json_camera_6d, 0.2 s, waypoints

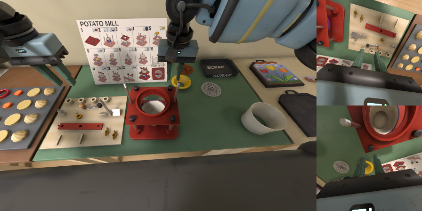R 58 -110 399, 1 55 83, -100 -6 5, 24. L -285 -73 320, 1 56 83, -100 5 -3, 31. Base. Head -4 56. Camera 450, 0 -55 -83
{"right": {"position": [0.058, -0.110, 0.399], "rotation": [-0.082, 0.832, -0.549, -0.997, -0.063, 0.053], "gripper": 0.024}, "left": {"position": [-0.285, -0.073, 0.320], "rotation": [0.061, 0.825, -0.561, -0.998, 0.054, -0.029], "gripper": 0.031}, "base": [0.000, 0.000, 0.000], "head": [-0.066, 0.984]}

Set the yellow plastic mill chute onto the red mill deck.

{"right": {"position": [0.079, -0.136, 0.428], "rotation": [-0.039, 0.834, -0.550, -0.999, -0.028, 0.028], "gripper": 0.022}, "left": {"position": [-0.285, -0.073, 0.321], "rotation": [0.060, 0.826, -0.561, -0.998, 0.052, -0.030], "gripper": 0.031}, "base": [0.000, 0.000, 0.000], "head": [-0.065, 0.982]}
